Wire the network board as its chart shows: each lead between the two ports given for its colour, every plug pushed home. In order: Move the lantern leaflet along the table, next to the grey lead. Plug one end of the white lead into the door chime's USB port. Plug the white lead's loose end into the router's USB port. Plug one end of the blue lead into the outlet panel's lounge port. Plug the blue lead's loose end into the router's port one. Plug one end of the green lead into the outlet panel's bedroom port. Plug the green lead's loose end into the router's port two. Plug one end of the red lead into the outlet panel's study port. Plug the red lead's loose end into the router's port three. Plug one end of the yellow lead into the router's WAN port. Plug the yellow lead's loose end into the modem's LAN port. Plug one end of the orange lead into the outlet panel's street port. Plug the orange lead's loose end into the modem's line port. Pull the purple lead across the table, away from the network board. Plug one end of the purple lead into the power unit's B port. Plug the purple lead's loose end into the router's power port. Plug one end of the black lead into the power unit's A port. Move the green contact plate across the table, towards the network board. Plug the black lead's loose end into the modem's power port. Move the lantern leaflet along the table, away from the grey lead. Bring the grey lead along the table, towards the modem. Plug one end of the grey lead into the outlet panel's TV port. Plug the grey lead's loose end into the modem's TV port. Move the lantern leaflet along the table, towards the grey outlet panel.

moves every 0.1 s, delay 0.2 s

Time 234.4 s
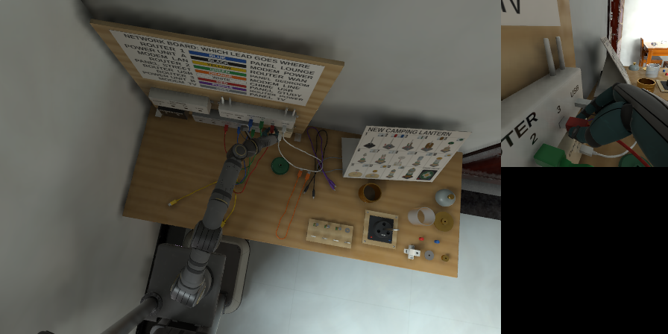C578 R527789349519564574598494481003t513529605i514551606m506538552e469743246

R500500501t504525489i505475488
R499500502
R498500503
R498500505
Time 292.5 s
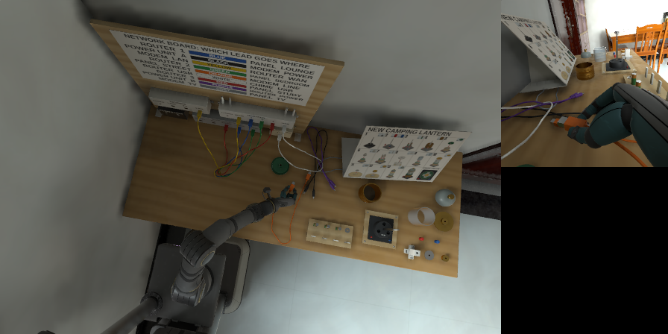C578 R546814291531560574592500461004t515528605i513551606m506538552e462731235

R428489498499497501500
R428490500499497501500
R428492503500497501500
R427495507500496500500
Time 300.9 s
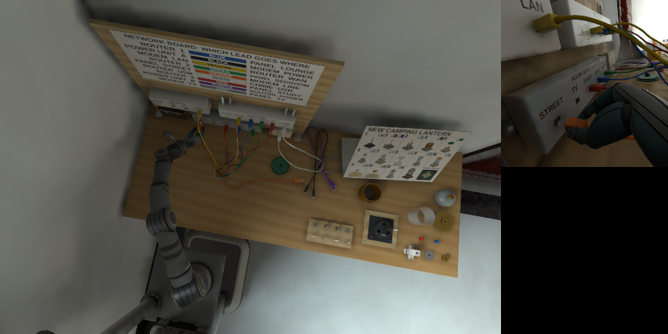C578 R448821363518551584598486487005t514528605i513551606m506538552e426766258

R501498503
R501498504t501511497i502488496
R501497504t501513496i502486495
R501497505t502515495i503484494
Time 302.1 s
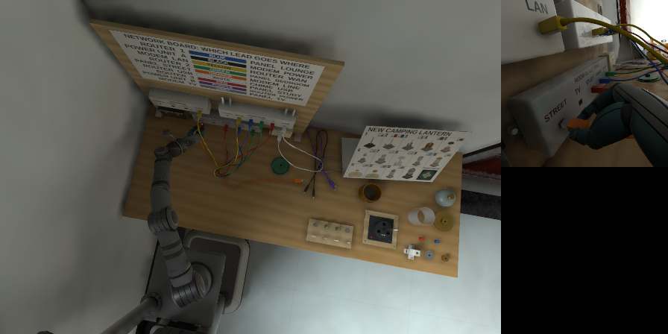C578 R448821364519551584598486486003t512528604i515550605m506538552e427767258

R500500499
R500500495
R500500495t507521492
Rt507518493i500482492
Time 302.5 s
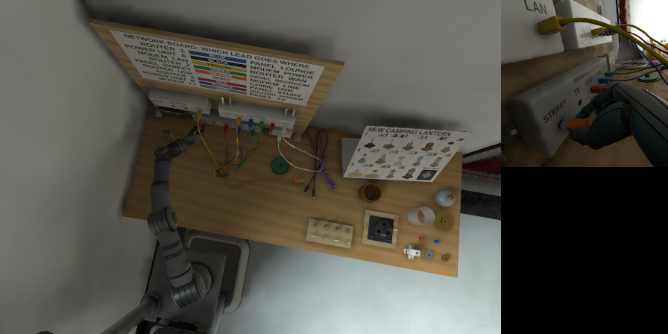C578 R448821364519551584598486486004t512528604i516550605m506538552e427767258

Rt506512496i499488495
Rt504511497i499490497
Rt501511497i500491497
hold
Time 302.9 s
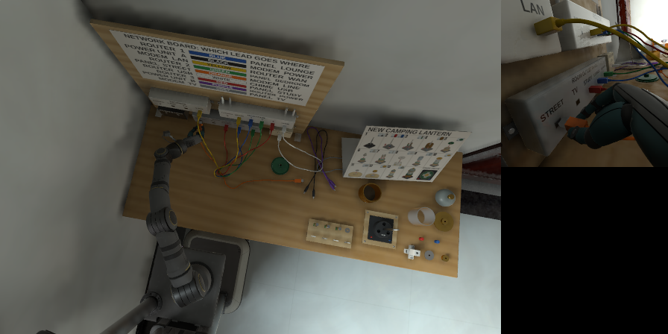C578 R448821363519551584598486487004t516527605i514551605m506538552e426765258

Rt499510497
hold
hold
R500500499500497498500
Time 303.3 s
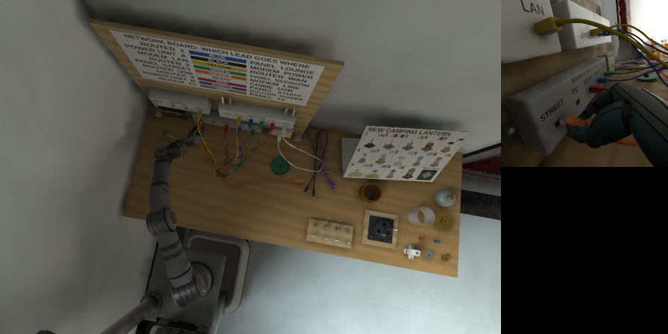C578 R448821362519551584598486487005t516528605i513552606m506538552e426765258

R500501499499494495500
R500501499499491493500
R500501499499491493500
R500500499500493495500
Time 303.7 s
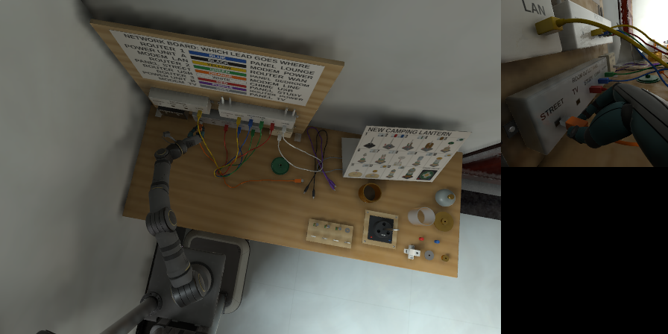C578 R448821362518551584598484489004t516528605i513552606m506538552e426765257

hold
R501499500500499499500
Rt499509497i502489496
hold
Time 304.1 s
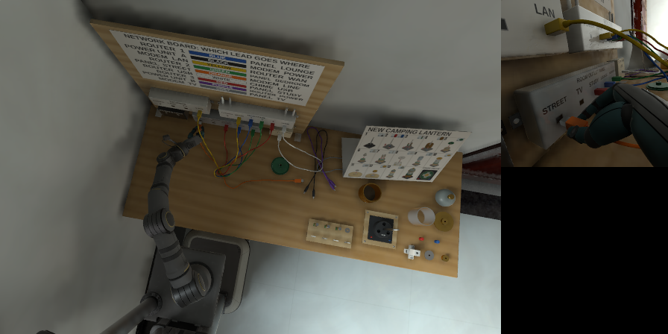C578 R447821362514550585597477498004t516528605i513552606m506538552e424763256

hold
R501499501
R502499503
R502499503
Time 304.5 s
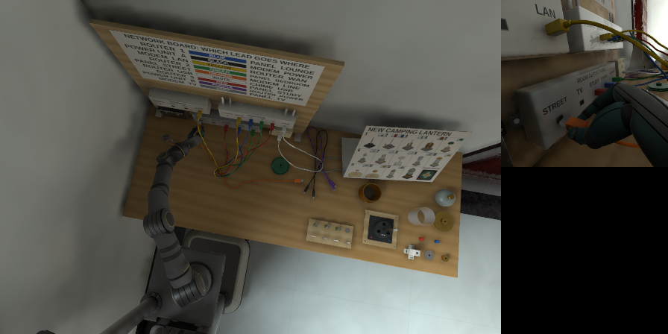C578 R447821362514550585597477498005t515527605i513551605m506538552e424763256

R502499503
R501499502
R501499503
R501499503
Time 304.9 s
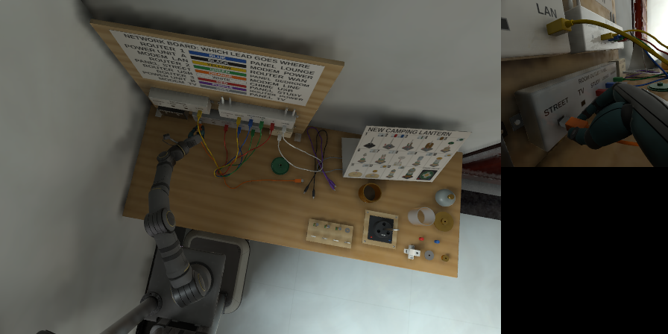C578 R448821363514550585597477498005t514527605i513551605m506538552e425764257

R501498503
R501498503
R501498503
R501498503t501513496i502488496
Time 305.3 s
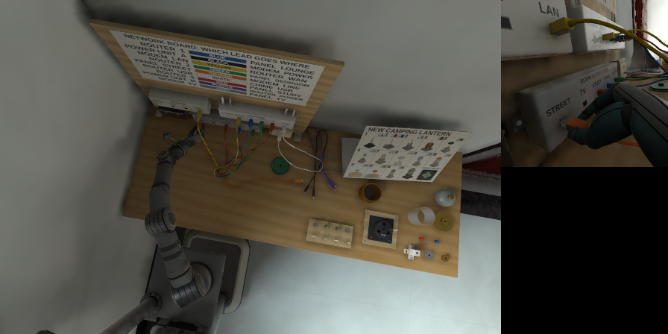C578 R448821364514550585597477498005t514527605i513551605m506538552e425765257

Rt501514495i502485495
Rt502516495i503483494
Rt502518494i503481493
Rt502519493i504479492
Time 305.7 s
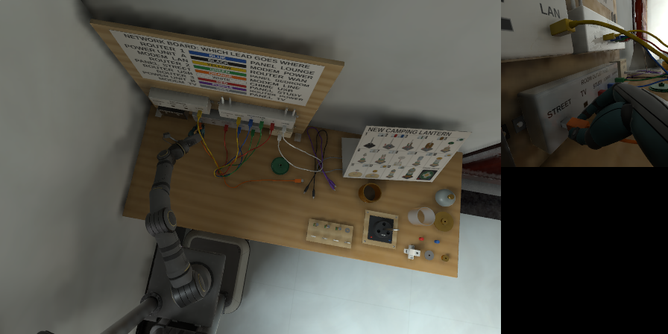C578 R448820364514550585597477498005t513528604i513551605m506538552e425765257

Rt502520492i504479491
R501500500
R500500495
R500499493
Rt502517494i503482493
R500499496t501511497i502487496
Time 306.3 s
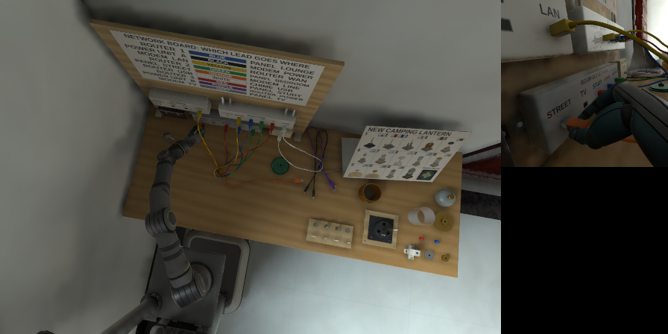C578 R448820364514550585597477498004t513528604i513551606m506538552e425764257

Rt501509498i502489497
hold
Rt501510497
Rt501511497
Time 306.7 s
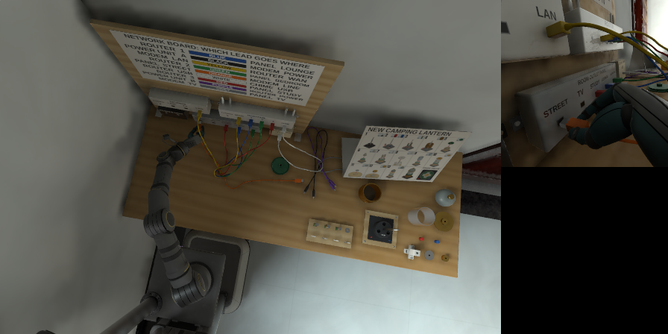C578 R448820362514550585597477498005t513527605i513551606m506538552e425763256

hold
hold
R501500501501503504500
R501501501502505508500
R501501502503508511500
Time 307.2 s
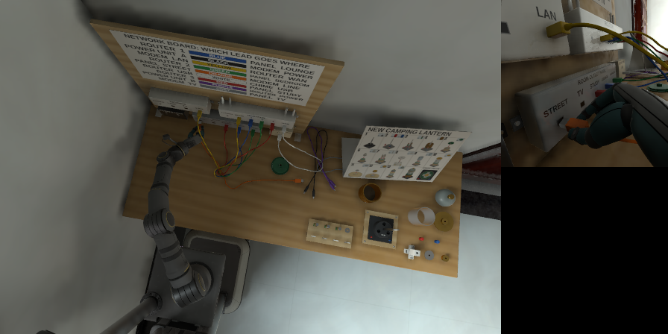C578 R448820362514550585597477498005t513527605i513551606m506538552e425763256

R501501501503508511500
R501500501502506508500
hold
hold
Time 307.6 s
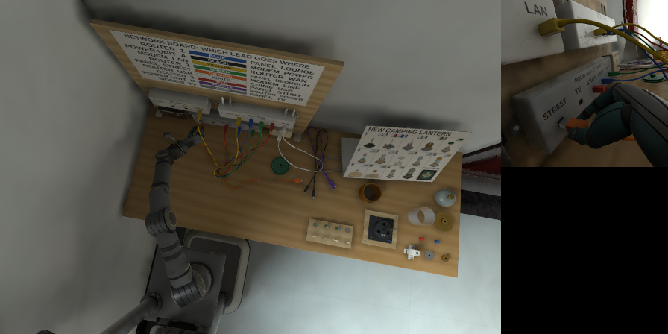C578 R448821363515549586599487490005t513527605i513551606m506538552e426764257

hold
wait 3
R501499501
R501499502
R502500503
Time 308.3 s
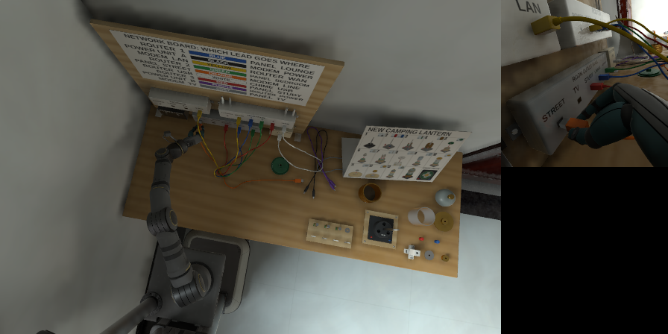C578 R448821363515549586599491488005t513527605i513551606m506538552e427764258

R502500503
R502500503
hold
R502500503t503511497
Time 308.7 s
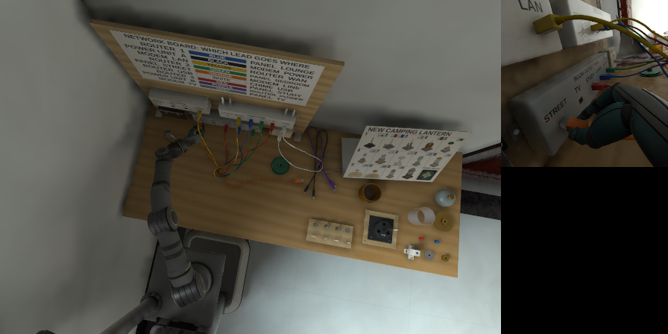C578 R448821364515549586599491488005t513527605i513551606m506538552e427765258

Rt503513496i501487495
Rt503515495i502485494
R501500502t504517494i503484493
Rt504518493i503482493
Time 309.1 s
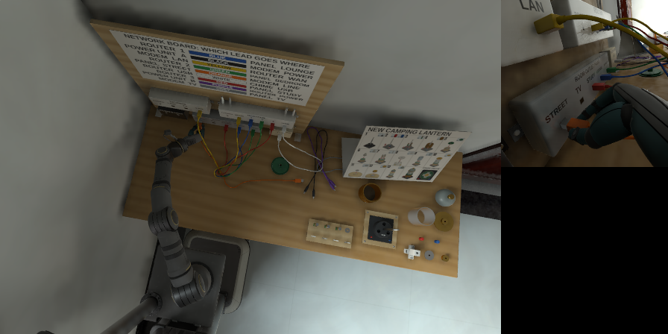C578 R448821364516549586599491488004t513527605i513551606m506538552e427766258

Rt504520492i504480492
Rt504521492i504479491
R501500502t504523491i505476489
R501500504t504523490
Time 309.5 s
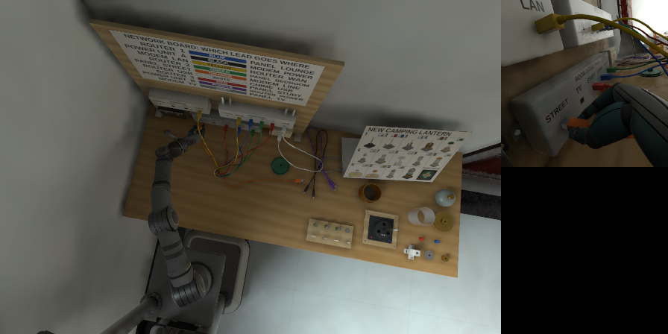C578 R448821365515549586599490488004t513529604i513551606m506538552e427766258

R501500506i505475488
R501501507
R501501507
R501501506500500500500
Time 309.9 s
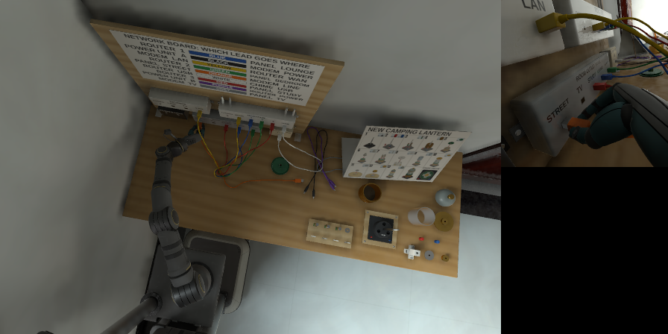C578 R448821365516549586599490487003t513529604i513551606m506538552e427767259

hold
hold
hold
R502500502t502512496i502487495
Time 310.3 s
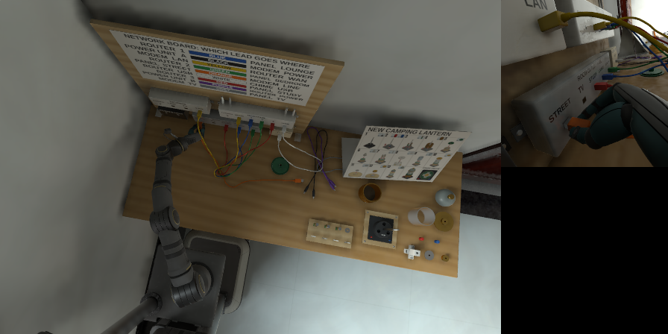C578 R448821366516549585599490487003t513529604i513551606m506538552e428768259

R503499499t499500500i500499500
R503499496t500499500i500501500
R502500492t501499500i500502500
R500502487t501499500i500502500
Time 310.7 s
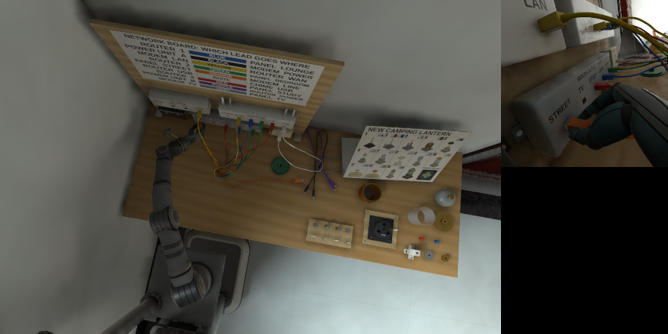C578 R448821366516549586599490487005t513527604i513552606m506538552e428768259

R498502483t500498500i500503500
R499501486t500497500i500503500
hold
R500499497t500498500m500499504
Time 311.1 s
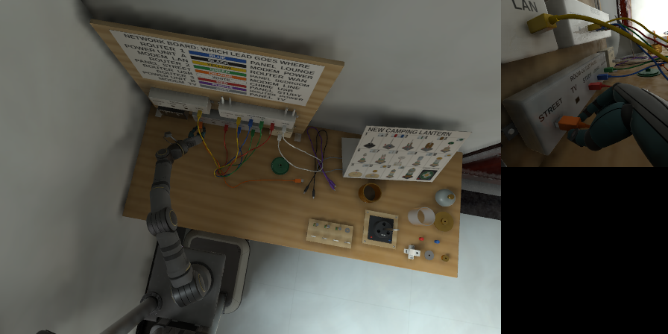C578 R448821362516549586599490488009t514525605i513555606m506538552e427764258

Rt499499500m500499505
Rm500500505
Rm500500502
Rm500500502
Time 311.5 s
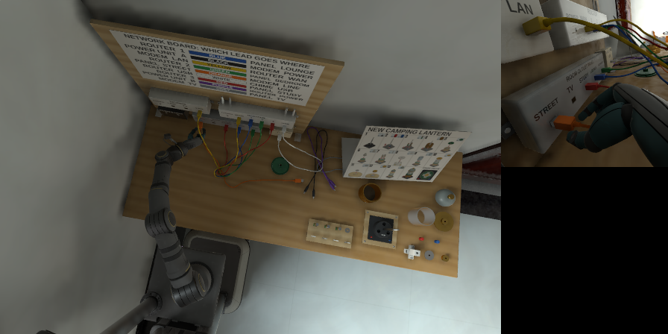C578 R448821360516549586599490487011t513523605i513557606m506537556e426762257

Rt500503500i500496500m499499505
R501500500t500505500i500494500
Rt500505500i500493500
Rt500505500i501493500
Rt500505500i501493500
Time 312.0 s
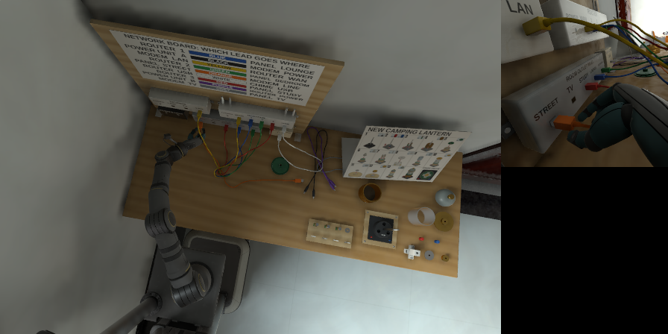C578 R448821360516549586599490487008t513525605i513554606m505536561e426762257

Rt500505500i501493499
Rt500505500i501495499
Rt500502500
Rt501507498i502490497m500500499
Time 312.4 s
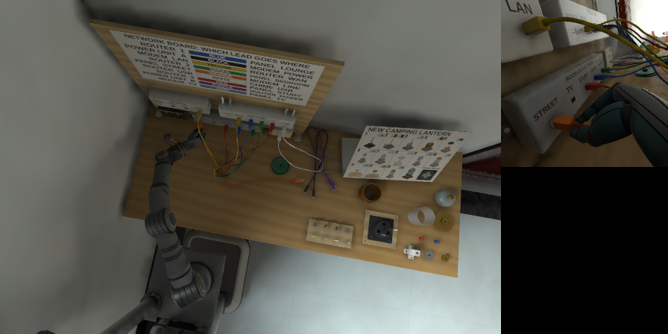C578 R448821360516549586599490487000t513530605i513547606m505536562e426762257

Rt502514494i503483493m500500497
Rt502519492i504478491
Rm501500497
Ri504480491m501500497
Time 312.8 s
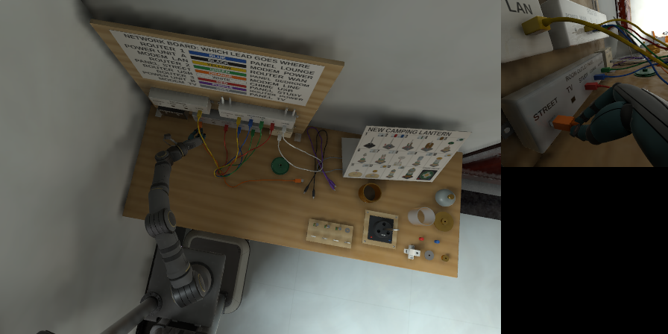C578 R448821360516549586599490487000t513532605i514545606m505536561e426762257

hold
R501499501t502513495i503487494m500500497
R500500503t502509497i502490496
R499500505t502511496i502488495m500500497
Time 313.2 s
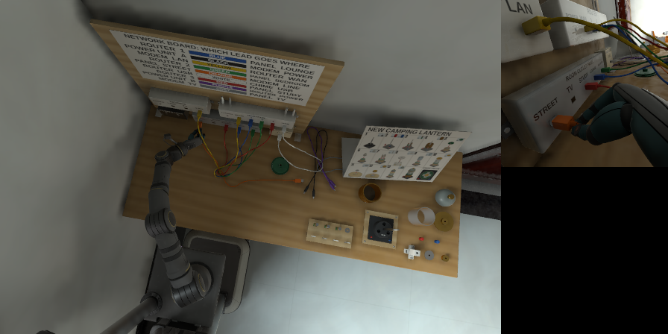C578 R448821360516549586599490487000t512534604i514541605m506536557e426762257

R499500507t503512495i503486494
R498499509t503513495i502484493
R498499512t503514494i501483491m500501499
R498501512m500501499
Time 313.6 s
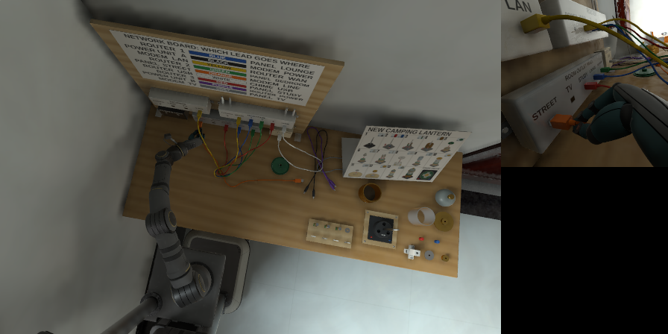C578 R448822360516549585599490487000t512536603i516542605m506537554e426763257

R498501514
R498501514
Ri503483492
Rt506512495
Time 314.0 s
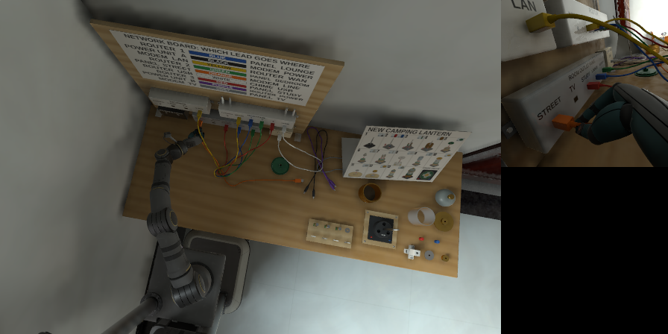C578 R448822362517550585599490486000t508538602i514541605m506537553e427765258

hold
hold
R501499505500499500500t506509496i503485493
R503499501500500500500t505499500i500497498m500499504
R504499500t505487502i499512500m500500505
